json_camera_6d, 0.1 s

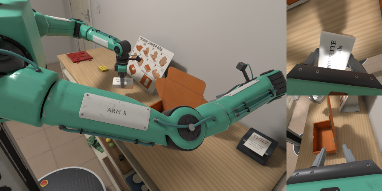R 304 19 718, -52 27 81, 73 -35 58, 51. L -122 -80 1027, -6 82 57, 5 57 -82, 85. Base. Camera 1474, 5 -82 -57
{"right": {"position": [0.304, 0.019, 0.718], "rotation": [-0.439, -0.898, 0.016, 0.734, -0.349, 0.582], "gripper": 0.051}, "left": {"position": [-0.122, -0.080, 1.027], "rotation": [0.997, 0.022, 0.074, 0.047, 0.575, -0.817], "gripper": 0.085}, "base": [0.000, 0.000, 0.000]}

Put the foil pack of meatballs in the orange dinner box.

{"right": {"position": [0.304, 0.019, 0.718], "rotation": [-0.439, -0.899, 0.016, 0.735, -0.348, 0.582], "gripper": 0.051}, "left": {"position": [-0.082, -0.057, 0.996], "rotation": [0.983, -0.058, 0.172, 0.174, 0.571, -0.802], "gripper": 0.082}, "base": [0.000, 0.000, 0.000]}
